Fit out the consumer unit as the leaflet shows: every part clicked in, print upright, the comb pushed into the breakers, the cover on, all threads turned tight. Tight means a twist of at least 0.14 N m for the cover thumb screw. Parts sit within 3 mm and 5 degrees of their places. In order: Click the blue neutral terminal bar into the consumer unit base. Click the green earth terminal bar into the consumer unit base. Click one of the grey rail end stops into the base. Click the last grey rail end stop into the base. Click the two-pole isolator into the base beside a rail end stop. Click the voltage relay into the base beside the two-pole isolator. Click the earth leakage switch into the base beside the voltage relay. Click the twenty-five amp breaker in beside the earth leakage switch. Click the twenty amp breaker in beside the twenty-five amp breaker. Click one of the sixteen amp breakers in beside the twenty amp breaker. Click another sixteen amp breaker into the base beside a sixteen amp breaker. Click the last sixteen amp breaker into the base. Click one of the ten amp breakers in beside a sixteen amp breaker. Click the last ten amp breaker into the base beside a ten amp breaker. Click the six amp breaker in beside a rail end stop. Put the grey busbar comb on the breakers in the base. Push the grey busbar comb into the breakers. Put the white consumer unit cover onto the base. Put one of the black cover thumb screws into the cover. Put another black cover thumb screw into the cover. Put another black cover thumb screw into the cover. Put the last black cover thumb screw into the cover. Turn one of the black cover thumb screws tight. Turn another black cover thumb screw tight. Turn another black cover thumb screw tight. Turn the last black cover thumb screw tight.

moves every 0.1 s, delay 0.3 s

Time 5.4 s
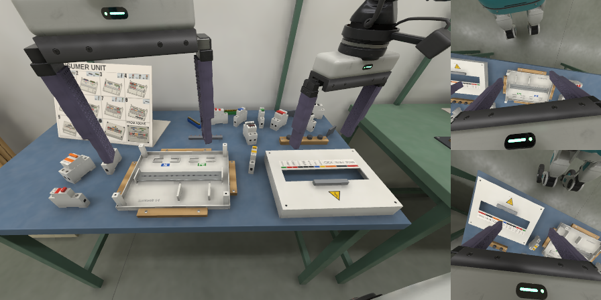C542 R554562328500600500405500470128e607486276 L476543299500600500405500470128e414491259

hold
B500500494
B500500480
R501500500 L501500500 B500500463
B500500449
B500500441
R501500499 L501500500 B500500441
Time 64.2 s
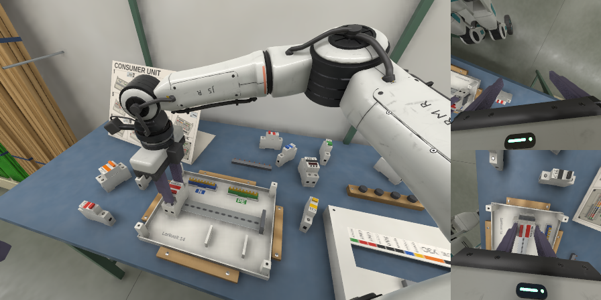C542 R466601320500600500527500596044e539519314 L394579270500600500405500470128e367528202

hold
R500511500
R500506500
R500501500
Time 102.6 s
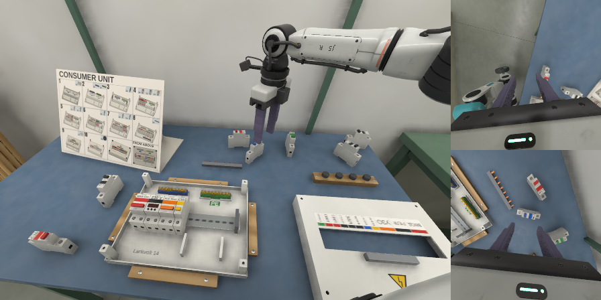C542 R530589366500600498569501573061e582518313 L394579270500600500471500596055e367531203

hold
R500500500
hold
R500501500
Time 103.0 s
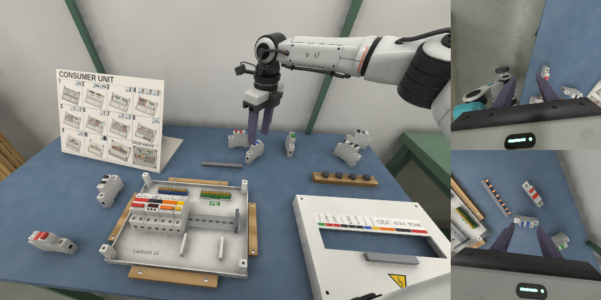C542 R528593369500600500571500570061e578521315 L394579270500600500471500596055e367531203

R500507500
R500514500500501500500
R501519500
R501521500
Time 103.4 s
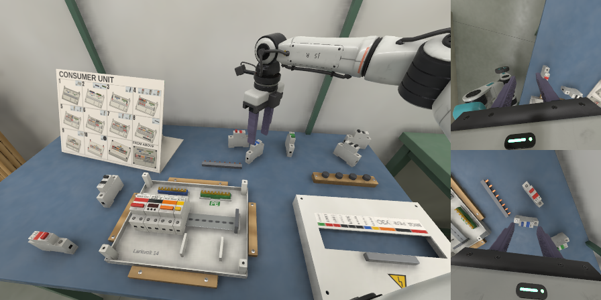C542 R528593369500600500571500570061e579521315 L394579270500600500471500596055e367531203

R500517501
R500511500500500500460
R499505500500500500460
R500501500500500500460
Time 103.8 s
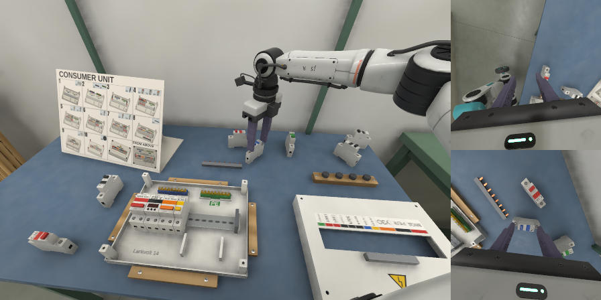C542 R528602369500600500572500570061e579524315 L394579270500600500471500596055e367531203

R500500500500500501460
R500499500500500501490
R499494499500500500490
R498487497500499500490
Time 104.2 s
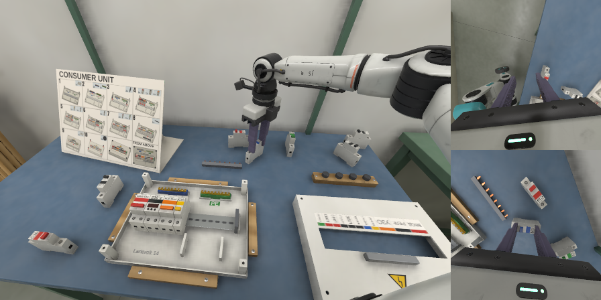C542 R528604369500600500572500570044e578525316 L394579270500600500471500596055e367531203

R493477491500497500500
R487471483499494500500
R477474470499490500500
R469481459499486501500
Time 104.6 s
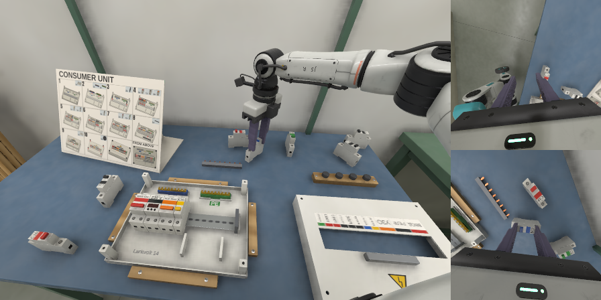C542 R527600368500600500571500571044e579524315 L394579270500600500471500596055e367531203

R465489454498484501500e495488498
R463494451498483501500
R462498450498483501500
R462499450497483501500
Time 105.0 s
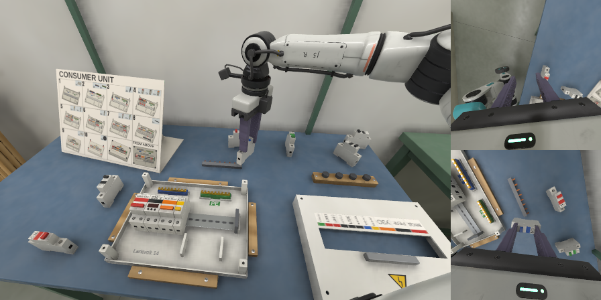C542 R516590354499600499557501582044e580518314 L394579270500600500471500596055e367531203

R462502451497484501500
R462504452498484501500
R465506456498485501500
R469509462498488501500e471500502
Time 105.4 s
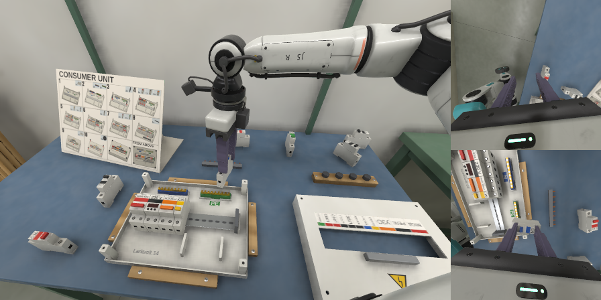C542 R499589331499600496534504594044e573515314 L394579270500600500471500596055e367531203

R475514472499491500500
R481515481499494500500
R488513490499497501500
R494509496
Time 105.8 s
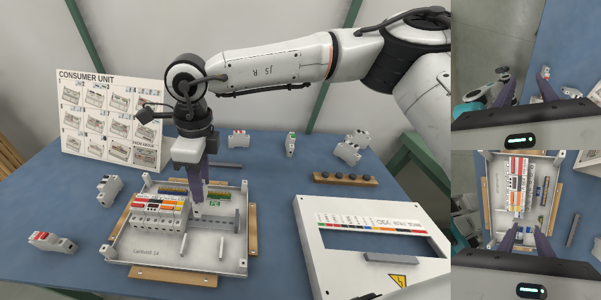C542 R484593313500600493514507599044e560515316 L394579270500600500471500596055e367531203

R498505498
hold
hold
hold
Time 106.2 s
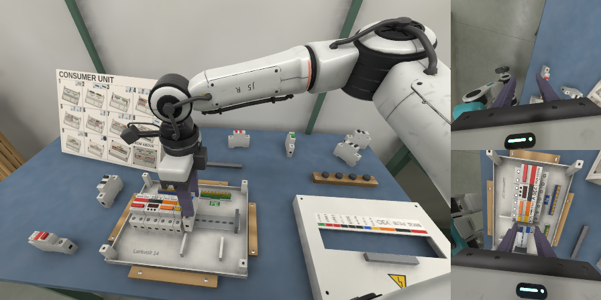C542 R479598309499600493509507599044e554518316 L394579270500600500471500596055e367531203

R498503500
R497507499
R497506498
R498502497501500500500
R499501497504500499500
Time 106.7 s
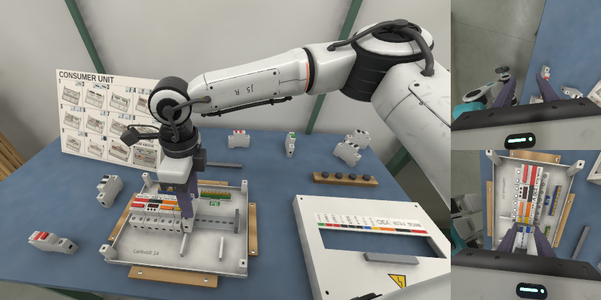C542 R479599309499600493510507599044e553518316 L394579270500600500471500596055e367531203

R499503497507500499500
R499506498505500500500
R500507499
R500510500
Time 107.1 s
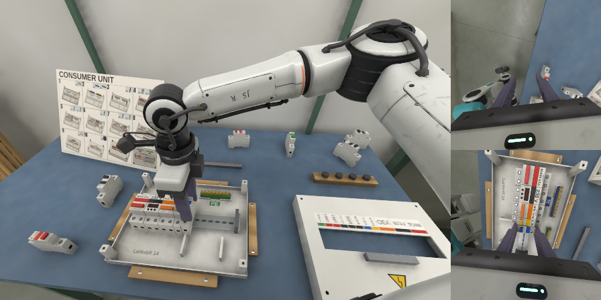C542 R478601308500600497510503599044e552518316 L394579270500600500471500596055e367531203

R500513501
hold
R500512500
R500508500
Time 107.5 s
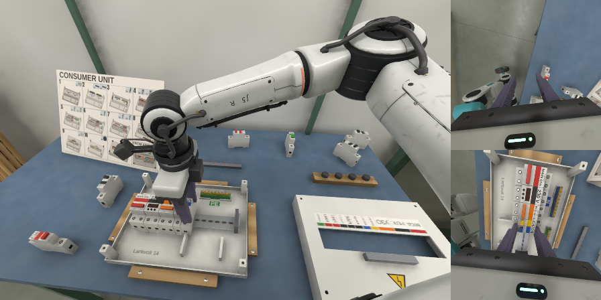C542 R478601308500600500510500600044e550517316 L394579270500600500471500596055e367531203

R500504500
R500501500
R500498500
R500497500
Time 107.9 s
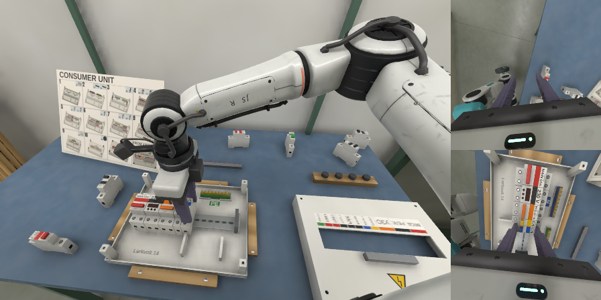C542 R478601308500600500510500600044e550517316 L394579270500600500471500596055e367531203

hold
hold
R500498500
R500500500500500500511
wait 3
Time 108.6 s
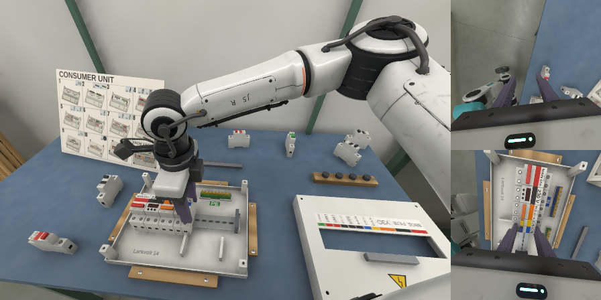C542 R478601307500600500510500600044e551517316 L394579270500600500471500596055e367531203

R500499500
R501492500
R504484502500501500500
R513477506500504500500
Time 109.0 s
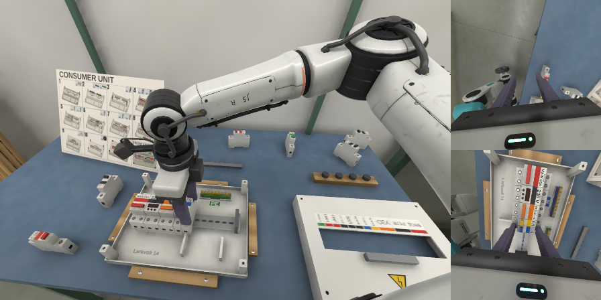C542 R478601307500600500510500600055e551517316 L394579270500600500471500596055e367531203

R523474512500507501506
R536481519500511502500e543489496
R546491524500515503500
R551497527501517503500
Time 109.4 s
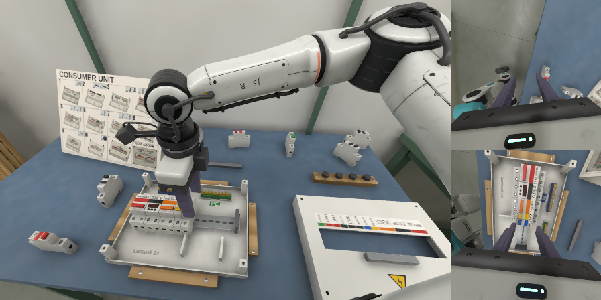C542 R481595309500600500513500599055e555514315 L394579270500600500471500596055e367531203

R553499527501516502500
R553500527501516502500
R552500527501517502500
R552501527501517502500e544508478
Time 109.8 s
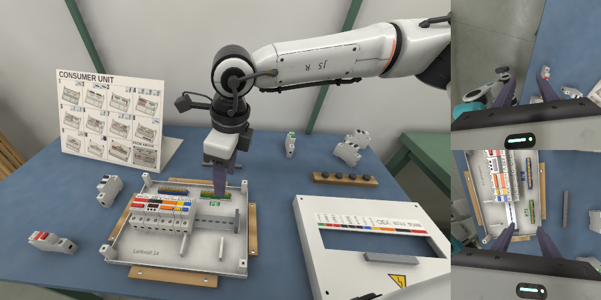C542 R503589320495600502536500593061e577512313 L394579270500600500471500596055e367531202

R552501527502516502500
R552500527502516501500
R553500527502517501500
R552500527503517501500
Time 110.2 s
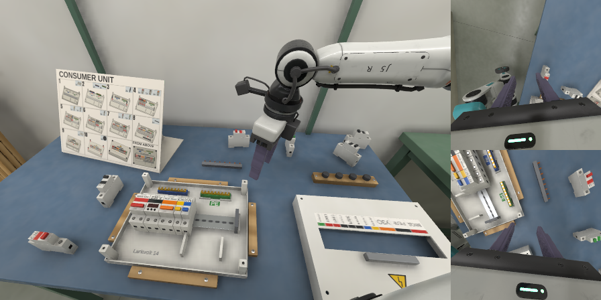C542 R526589333491599505559501581061e600517304 L394579270500600500471500596055e367531202

R552500528503516501500
R552500527503516501500e519509480
R552500527503517501500e516506481
R552499528503517501500
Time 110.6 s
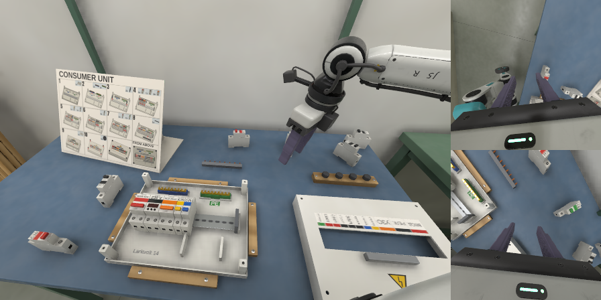C542 R550589345490599511578500563061e615523293 L394579270500600500471500596055e367531203

R552500528503516501500
R552501527503516500500
R553500527503517500500
R552499527504517500500
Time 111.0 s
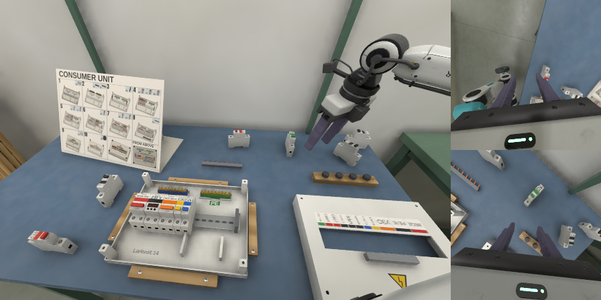C542 R573588357491598517591501541061e622527285 L394579270500600500471500596055e367531203

R552500528504516500500
R552500528504516500500
R550500527504516499500e495496507
R545500525504515499500e493494510
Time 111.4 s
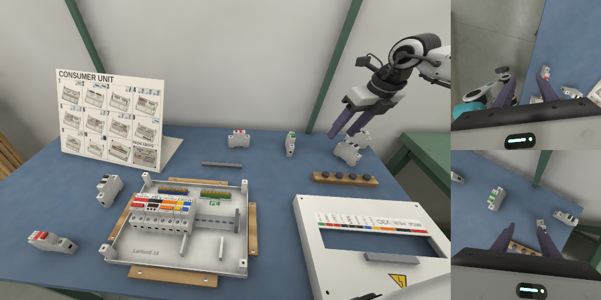C542 R597589369496597523599500517061e624529282 L394579270500600500471500596055e367531203

R539500522503513499500
R532503517502510499500
R524504514502508499500
R514505509502505499500
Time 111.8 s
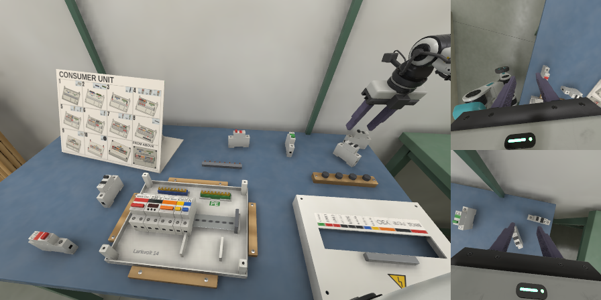C542 R619589380501596528600501493061e622528286 L394579270500600500471500596055e367531203

R506506505
R503504502501501499500
hold
hold
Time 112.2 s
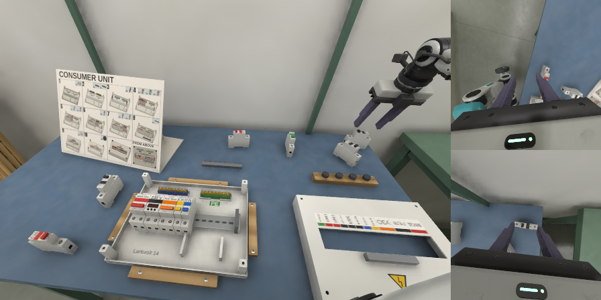C542 R627591385505595530599500483061e619528290 L394579270500600500471500596055e367531203

R499507500
R499514500
R500520499
R500521500
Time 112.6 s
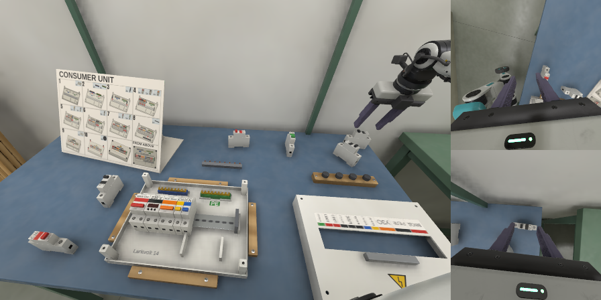C542 R628592386506595530598500482061e619528290 L394579270500600500471500596055e367531203

R500516500
R500510500500500501460
R500505500500500501460
R500502500500500500460
